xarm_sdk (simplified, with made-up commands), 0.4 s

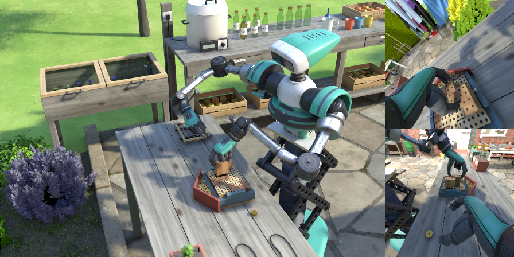R 354 -299 145, -50 29 -82, 49 87 1, 73, tips 15 3 124, 24 90 125, 7 92 125, -10 40 66, -21 40 59. L 451 -42 140, -1 0 -100, -96 29 1, 54, tips 15 -12 124, 24 -81 125, 6 -81 125, -10 -42 56, -22 -42 51. Base. Camera 1414 1174 1263, -48 -71 -52, -82 57 -4
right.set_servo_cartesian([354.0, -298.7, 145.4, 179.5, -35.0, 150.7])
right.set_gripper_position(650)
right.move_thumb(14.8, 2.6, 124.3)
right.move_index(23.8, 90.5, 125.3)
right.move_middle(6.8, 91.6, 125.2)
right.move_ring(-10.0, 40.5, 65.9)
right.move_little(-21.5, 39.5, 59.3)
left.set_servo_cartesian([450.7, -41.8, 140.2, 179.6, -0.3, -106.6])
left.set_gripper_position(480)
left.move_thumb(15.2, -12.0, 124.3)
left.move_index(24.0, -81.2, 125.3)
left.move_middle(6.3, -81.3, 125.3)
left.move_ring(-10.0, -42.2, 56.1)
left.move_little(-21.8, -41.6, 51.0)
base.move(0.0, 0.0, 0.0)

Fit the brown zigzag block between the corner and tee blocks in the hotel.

right.set_servo_cartesian([353.8, -298.8, 145.4, 179.5, -35.0, 150.7])
right.set_gripper_position(651)
right.move_thumb(15.2, 2.5, 124.3)
right.move_index(23.8, 91.0, 125.3)
right.move_middle(6.8, 92.2, 125.2)
right.move_ring(-10.0, 40.5, 66.0)
right.move_little(-21.2, 39.5, 59.0)
left.set_servo_cartesian([453.2, -41.0, 138.1, 179.9, -1.3, -107.1])
left.set_gripper_position(351)
left.move_thumb(16.1, -27.2, 122.4)
left.move_index(23.5, -73.8, 124.6)
left.move_middle(6.0, -74.2, 124.3)
left.move_ring(-10.5, -41.7, 56.6)
left.move_little(-21.2, -40.7, 51.6)
base.move(0.0, 0.1, 0.0)
